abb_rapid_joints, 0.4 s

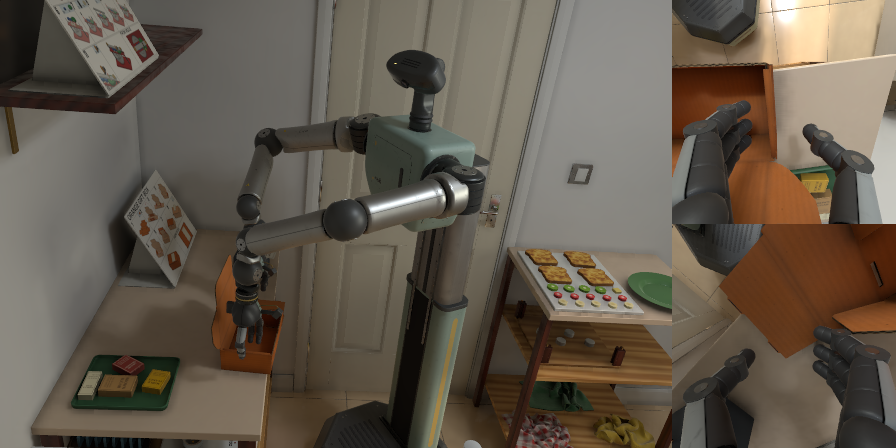R joints 72 48 -106 102 -63 -18 116, 444 -254 890, 0 0 -100, 90 43 0, 68, tips 0 -43 145, 23 42 146, 0 42 147, -23 42 147. L joints 89 8 -120 69 -62 7 27, 595 76 952, 3 5 -100, 60 80 5, 59, tips 0 31 145, 23 -47 150, 0 -46 150, -23 -47 149. Torso joints 901. Base. Camera 1045 1286 1972, -45 -78 -44, -88 46 8
T_ROB_R: MoveAbsJ [72.1,47.9,-106.2,102.5,-63.0,-17.9,116.4], vmax, fine, tool0;
T_ROB_R: g_MoveTo 67.7;
T_ROB_R: Set_thumb [0.0,-43.3,144.8];
T_ROB_R: Set_index [23.0,41.6,146.4];
T_ROB_R: Set_middle [0.0,42.1,146.6];
T_ROB_R: Set_ring [-23.0,41.9,146.6];
T_ROB_L: MoveAbsJ [89.1,7.6,-120.4,69.3,-62.5,6.7,27.4], vmax, fine, tool0;
T_ROB_L: g_MoveTo 59.4;
T_ROB_L: Set_thumb [0.0,31.3,145.3];
T_ROB_L: Set_index [23.0,-46.6,149.9];
T_ROB_L: Set_middle [0.0,-45.8,149.9];
T_ROB_L: Set_ring [-23.0,-47.3,149.0];
Set_torso [901.3];
Set_base [0.0,0.0,0.0];

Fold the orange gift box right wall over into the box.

T_ROB_R: MoveAbsJ [71.7,48.8,-104.7,95.0,-53.5,-14.8,107.3], vmax, fine, tool0;
T_ROB_R: g_MoveTo 68.5;
T_ROB_R: Set_thumb [0.0,-43.4,144.7];
T_ROB_R: Set_index [23.0,42.2,146.5];
T_ROB_R: Set_middle [0.0,42.2,146.2];
T_ROB_R: Set_ring [-23.0,42.1,146.2];
T_ROB_L: MoveAbsJ [91.6,2.3,-125.7,72.8,-56.1,10.1,6.2], vmax, fine, tool0;
T_ROB_L: g_MoveTo 71.5;
T_ROB_L: Set_thumb [0.0,45.1,145.1];
T_ROB_L: Set_index [23.0,-43.9,146.7];
T_ROB_L: Set_middle [0.0,-44.2,146.8];
T_ROB_L: Set_ring [-23.0,-44.1,146.9];
Set_base [0.0,-0.1,0.0];
